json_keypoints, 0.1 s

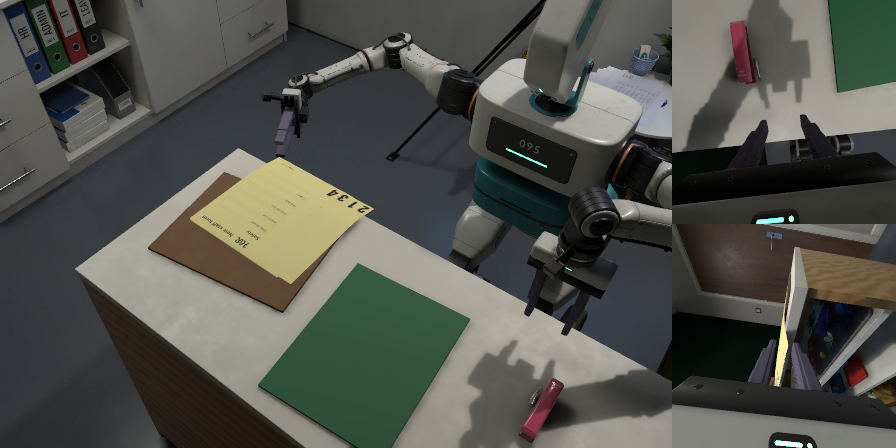R 373 -550 1, 86 50 0, 0 0 -100, 30. L 489 229 78, 7 0 -100, 5 -100 0, 60. Base. Camera 1230 355 1026, -52 -44 -73, -63 77 -1
{"right": {"points": [269.3, -610.0, 0.9, 373.0, -549.7, 25.9, 373.0, -549.6, -23.7]}, "left": {"points": [479.9, 228.6, 197.7, 490.8, 188.6, 78.2, 486.7, 268.5, 77.8]}, "base": [0.0, 0.0, 0.000]}

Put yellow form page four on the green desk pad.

{"right": {"points": [269.3, -609.7, 1.5, 373.1, -549.3, 25.6, 372.8, -549.3, -24.0]}, "left": {"points": [479.9, 228.8, 197.5, 490.8, 188.8, 78.0, 486.7, 268.7, 77.7]}, "base": [0.0, 0.1, 0.000]}
